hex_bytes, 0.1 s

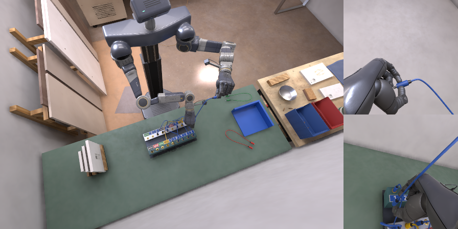R 175 1118 340, 23 97 -9, -12 -7 -99, 14, tips 15 26 125, 15 67 125, 7 44 74, -10 40 66, -22 40 59. L 236 698 341, -20 56 -80, 7 83 56, 2, tips 18 -34 106, 18 -56 108, 7 -46 62, -10 -43 55, -22 -42 51. Base. Camera 2131, 1 94 35, 100 -1 0

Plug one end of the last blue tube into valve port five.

803805801800800800F08800800800800800800800800800800800800800800800800800800800800800FF9800800800800800800800800800800800800800800800800800800
